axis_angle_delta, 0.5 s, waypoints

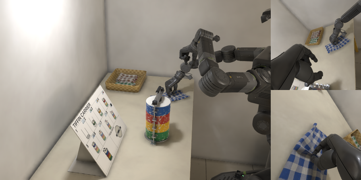R 622 -31 14, 4 -3 -100, 53 85 0, 0, tips 16 41 122, 18 56 124, 6 45 63, -10 43 56, -22 42 51. L 388 220 381, 8 -4 -100, -87 48 -9, 18, tips 15 -24 124, 15 -70 125, 7 -44 74, -10 -40 66, -22 -39 60. Base. Camera -251 1588 954, 53 -72 -44, -81 -59 0

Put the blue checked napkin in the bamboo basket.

right position: -0.1 -0.1 3.1; rotation: 0.72 0.69 0.04 0.7; thumb: 0.1 1.5 -0.6; index: 0.2 -1.6 -0.7; middle: 0.0 0.0 0.0; ring: 0.0 0.0 0.0; little: 0.1 -0.1 0.0
left position: 0.0 0.0 0.0; gripper: 1.7; thumb: 0.0 0.0 0.0; index: 0.0 0.0 0.0; middle: 0.0 0.0 0.0; ring: 0.0 0.0 0.0; little: 0.0 0.0 0.0
base: 0.0 0.0 0.0
